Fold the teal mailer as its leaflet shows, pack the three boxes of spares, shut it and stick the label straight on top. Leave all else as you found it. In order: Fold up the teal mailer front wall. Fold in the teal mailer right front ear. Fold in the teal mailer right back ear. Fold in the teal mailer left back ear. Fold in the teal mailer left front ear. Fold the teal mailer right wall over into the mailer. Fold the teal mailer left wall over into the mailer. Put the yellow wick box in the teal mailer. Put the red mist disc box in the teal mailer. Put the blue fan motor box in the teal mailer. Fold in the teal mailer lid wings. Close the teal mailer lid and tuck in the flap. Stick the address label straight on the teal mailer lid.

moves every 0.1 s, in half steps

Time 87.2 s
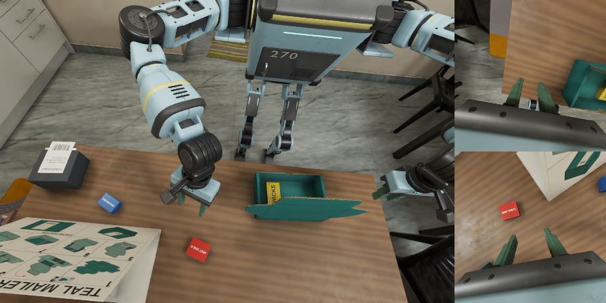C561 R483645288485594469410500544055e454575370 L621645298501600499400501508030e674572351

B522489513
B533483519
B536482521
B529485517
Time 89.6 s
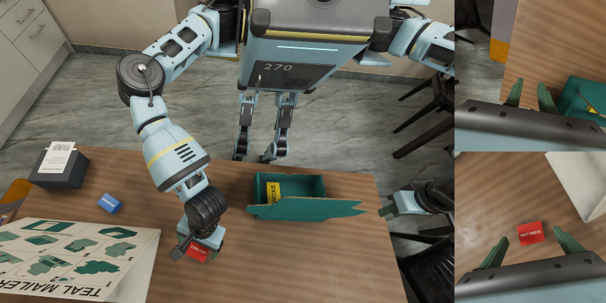C561 R487663263487594469408500539092e456584342 L621645287501600499400501502030e670572343

R502558498
R500542500
R500522500500500500496
hold
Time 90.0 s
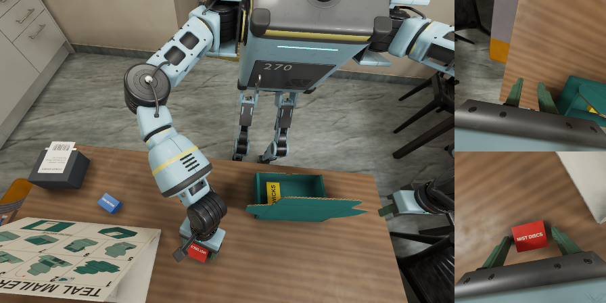C561 R487671263486594469408500539083e458590341 L621645287501600499400501502030e670572343

R500500500500500500496
hold
R500500500500500500496
R500500500
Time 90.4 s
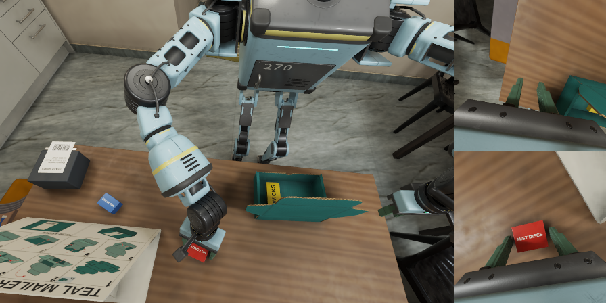C561 R487671263486594469408500539076e458590341 L621645287501600499400501502030e670572343

R500500500500500500496
hold
R500500500500500500496
hold
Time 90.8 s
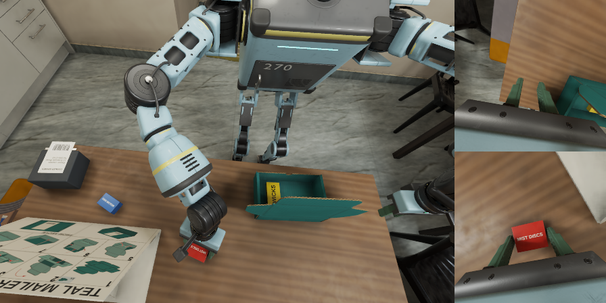C561 R487671263486594469408500539068e458590341 L621645287501600499400501502030e670572343

R500500500500500500496
hold
R500500500500500500496
hold
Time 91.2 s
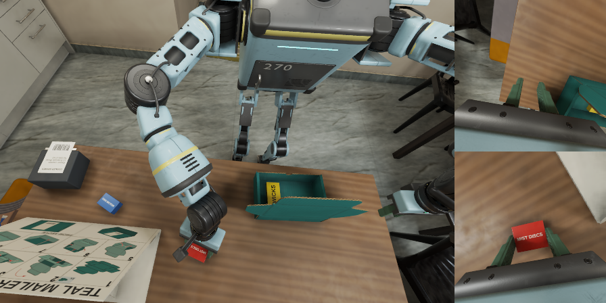C561 R487671263486594469408500539059e458590341 L621645287501600499400501502030e670572343

R500500500500500500496
hold
R500500500500500500496
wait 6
R500458500
R500416502e485448511
R503396510
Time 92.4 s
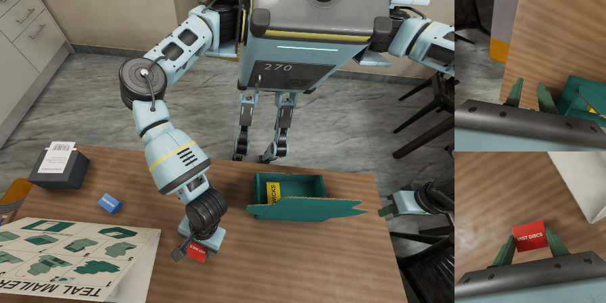C561 R487662263487594468408500539059e457584342 L621645286501600499400501502030e670572343

R506410526
R511432551500498500500
R517456575
R520480591
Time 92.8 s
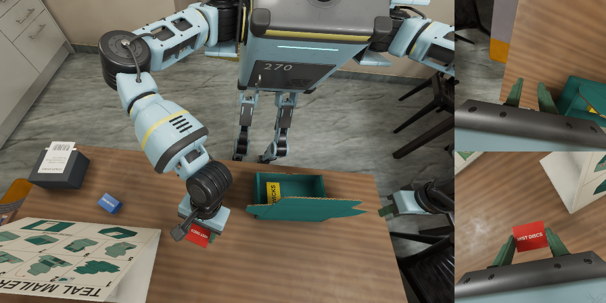C561 R490647274487594468407500538059e449575348 L621645287501600500400501502030e670572343

R522496597502498500500
R528502597e470486528
R534500594502496500500e479484521 Le502498500
R547496587500494500500e493488510
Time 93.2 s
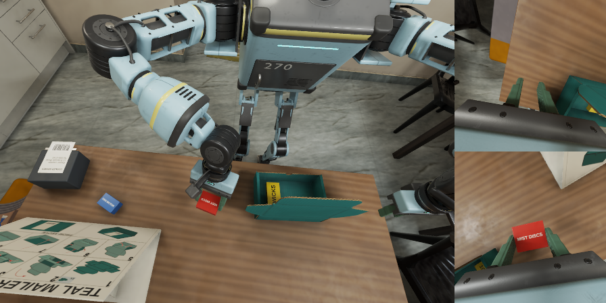C561 R496646294487594468407500536059e442572354 L621645287501600499400501502030e670571343

R563496578502492500500e510492493
R576492562502488500500e529486478
R587490549500486500500
R593492543500486500500
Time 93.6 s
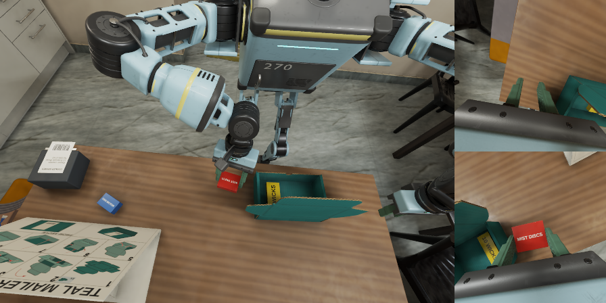C561 R511644309490594467404500528059e448569351 L621645287501600499400501502030e670572343

R594490538502486500500
R596492526502484498500e572488460
R599496514500484498500e580492459
R600500496500486500500e586500459
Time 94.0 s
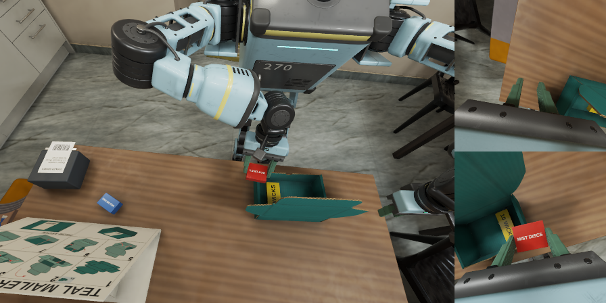C561 R532643315494594466402500517059e463567341 L621645287501600500400501502030e670572343

R597506476500488500500e584504465
R592512460500488498500
R587516451500488500500
R585510443498490498500
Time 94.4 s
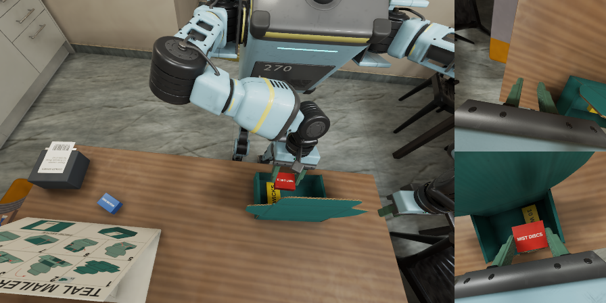C561 R553645307497594466400499508059e482570334 L621645286501600499400501502030e671572343

R579516447498490498500
R563512456498492500500
R546508469500494500500
R523504483
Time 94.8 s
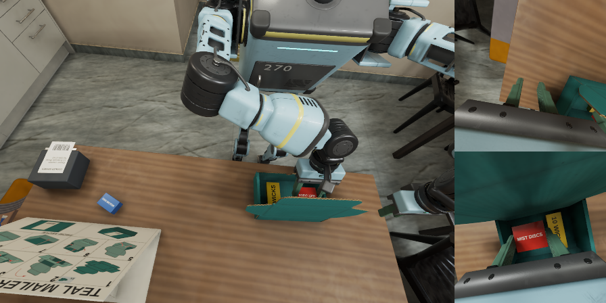C561 R567647298499594466400500503059e495574332 L621645287501600499400501502030e671572343

hold
hold
hold
R500538498
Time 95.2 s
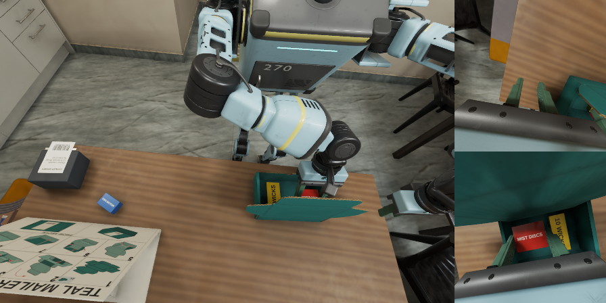C561 R568648297499594466400500502059e496575332 L621645287501600499400501502030e671572343

R500574496
R500586498
R500578498
R500564500e512532499
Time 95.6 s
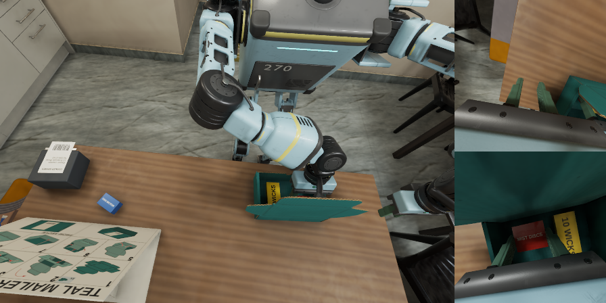C561 R568664296499594466400500503059e498585331 L621645287501600499400501502030e671572343

R500544502500500500511
R500522500
hold
hold
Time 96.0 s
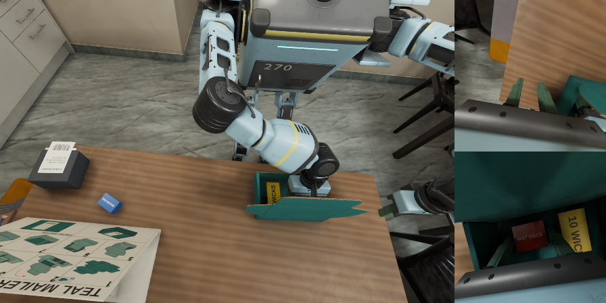C561 R568670296499594466400500503070e500588331 L621645287501600499400501502030e671572343

hold
hold
R500456500502504498500
R498412500504508498522
R486396499506510500500
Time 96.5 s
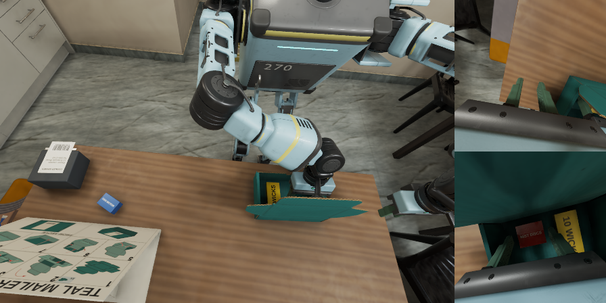C561 R568661296499594467400501506078e498582331 L621645287501600499400501502030e671572343

R470412502508510500500
R440440498508510498500
R414468499506510498500
R400490500506508500500
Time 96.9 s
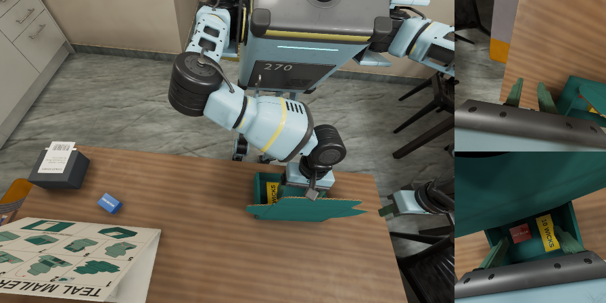C561 R555647296498596472401502513092e485575333 L621645287501600499400501502030e671572343

R396498500506508500500e411488523
R396504500506508498500
R398504500506508498500
R396506500508510500500
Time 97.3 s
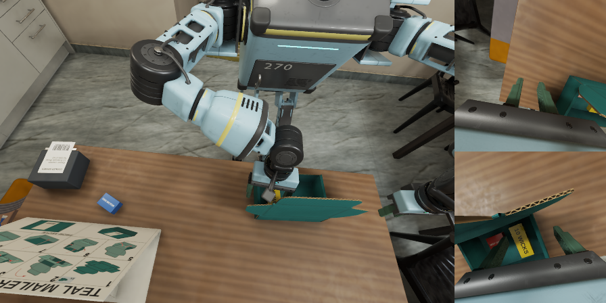C561 R533647297498597476402503519092e466574339 L621645287501600499400501502030e670572343

R396502500506510500500
R396502500506508500500
R396502500506508500500e431500546
R398502500506508500500
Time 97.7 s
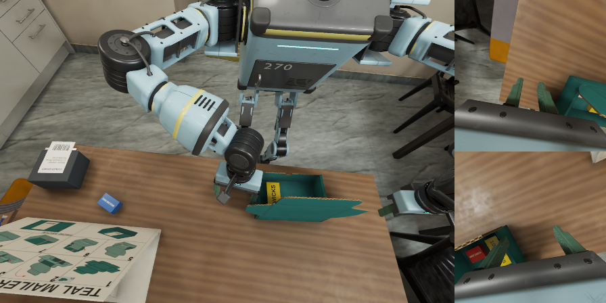C561 R510648297497598481403502525092e449575348 L621645287501600499400501502030e670572343

R398500500506508500500
R394502500506508500500
R396502500506508498500
R396502500506510498500
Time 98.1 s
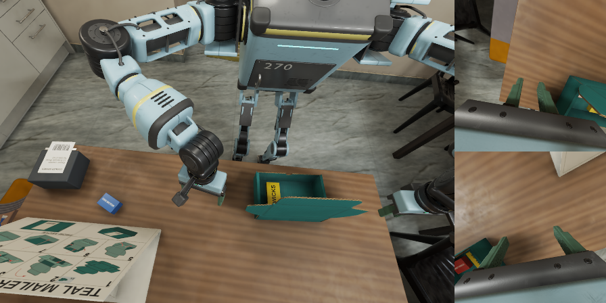C561 R487648297498599485405502531092e437577359 L621645287501600499400501502030e670572343

R398502500506510500500e463504544
R398502500506508500500e470502538
R398502498506508500500
R396502498506508500500
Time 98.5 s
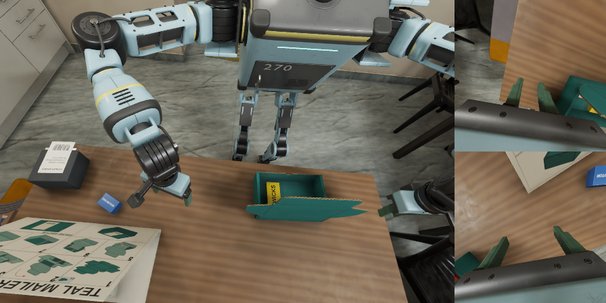C561 R465649297498599490407502537092e429579368 L621645287501600500400501502030e671572343

R396502500506508500500
R398502500504508500500
R398502500504510498500e489502517
R398502500506510498500
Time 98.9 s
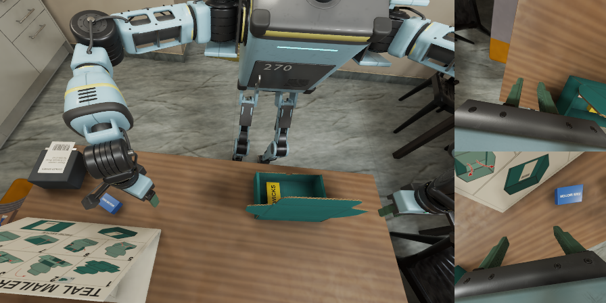C561 R442649297499600494410502543092e426581374 L621645287501600499400501502030e671572343

R398500500506508500500
R398504500506508500500
R400502500506508500500
R420502499504506500500
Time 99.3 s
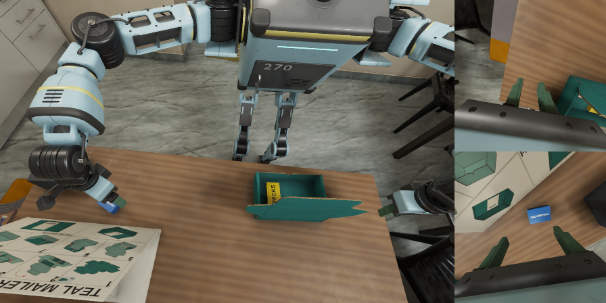C561 R420649297500600499413501549092e426582373 L621645287501600499400501502030e671572343

R442502499502504500500
R470500500
hold
hold
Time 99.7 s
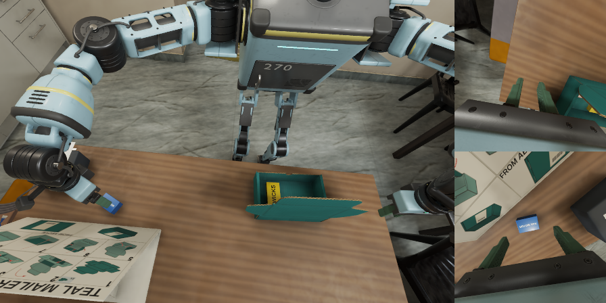C561 R412650297501600500414501550092e427583372 L621645287501600499400501502030e671572343

hold
R506536498500502502496
R510570497
R508584498500500500496
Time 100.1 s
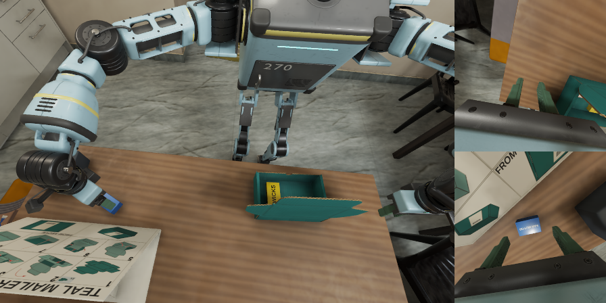C561 R413657296500600500414500551088e427586370 L621645287501600499400501502030e671572343

R504576498e511522481
R502560500500500500496e511516481
R500542500e507516490
R500524500500500500496e504512496
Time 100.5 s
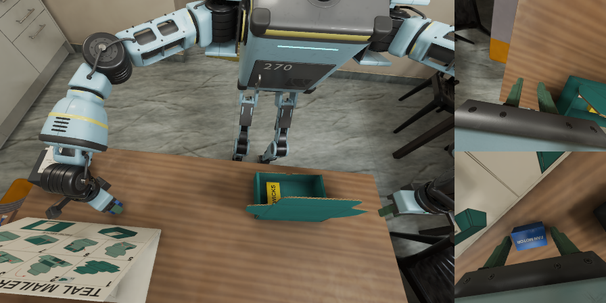C561 R414671296500600500414500551080e429591367 L621645287501600499400501502030e670572343

R500506500e500504500
hold
R500498500500500500496
R500500500
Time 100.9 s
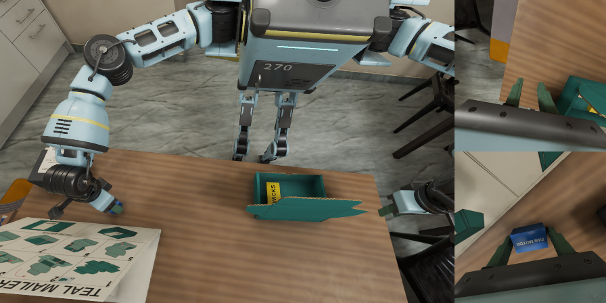C561 R414671296500600500414500551072e429591367 L621645287501600499400501502030e671572343

R500502500500500500496
R500502500
R500500500500500500496
hold
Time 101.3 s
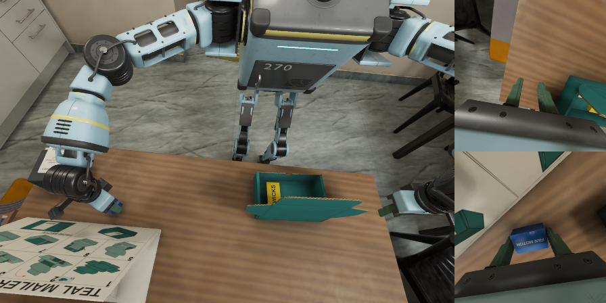C561 R414672296500600500414500551064e430591367 L621645287501600499400501502030e671572343

R500500500500500500496
hold
R500500500500500500496
hold
R500500500500500500496
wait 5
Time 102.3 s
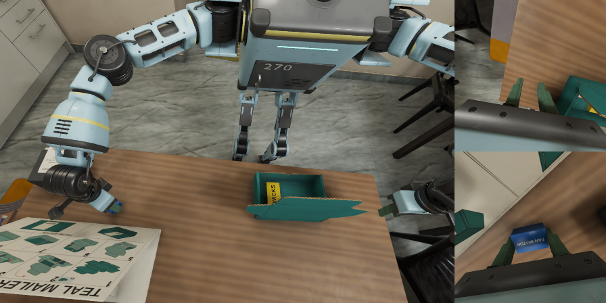C561 R414672296500600500414500551059e430591367 L621645287501600499400501502030e671572343

R500456500500496500500
R502412500500492500500
R510394499500492500500
R524406503500490500500
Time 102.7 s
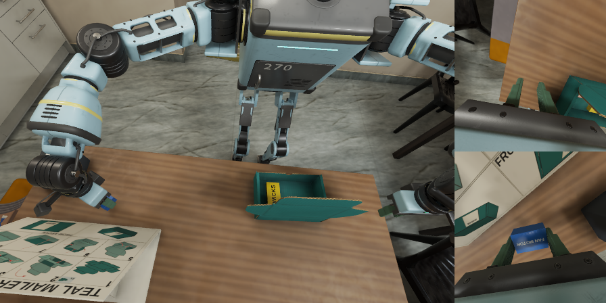C561 R415657296500600500412500547059e427585371 L621645287501600499400501502030e671572343

R554432505500490500500
R583460507502490500500
R599484508502490500500e498484506
R603496510500492498500e500486502
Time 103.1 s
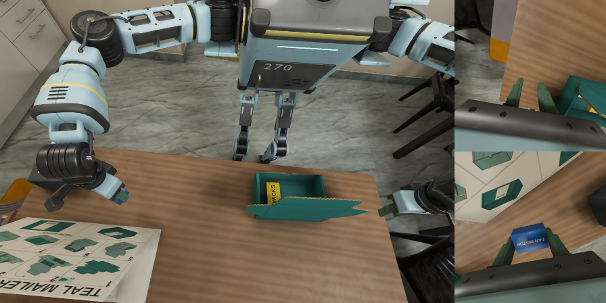C561 R431646298499600500408499540059e426580374 L621645287501600499400501502030e671572343

R603502510500492498500
R603502508500492498500
R605502508500492500500
R605500510500492500500
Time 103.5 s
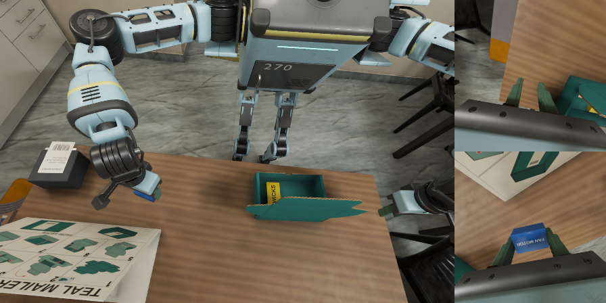C561 R453647300499600499406500535059e427579371 L621645287501600499400501502030e670572343

R605500510502492498500e520488471
R603500508502490498500e526486464
R603500508500490500500e530486462
R605502510500492500500
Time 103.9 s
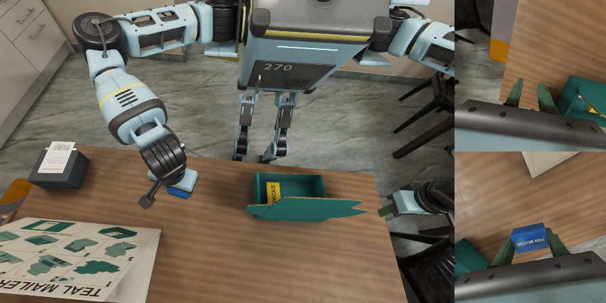C561 R476647302500600500404500528059e433577364 L621645287501600500400501502030e670572343

R603500508500492500500
R603502510500492500500
R603500508500492498500
R603502510500492498500e557490450
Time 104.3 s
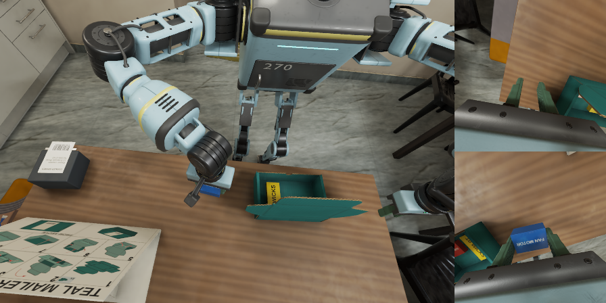C561 R498647304500600500403500523059e442576353 L621645287501600499400501502030e670572343

R603502510500492500500
R603498510500490500500
R603500510500490498500
R605500508500492498500
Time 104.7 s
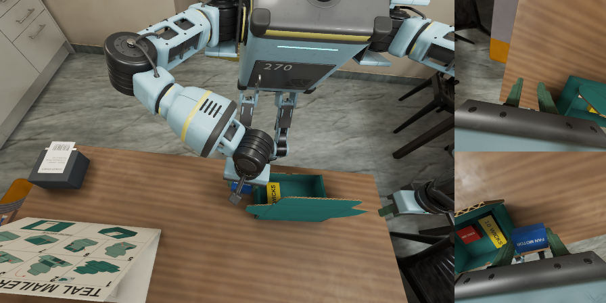C561 R521647306500600500401500516059e456575343 L621645287501600499400501502030e671572343

R603500508500492500500e580492461
R605500510500492500500
R603500508500492500500
R603502510500492498500
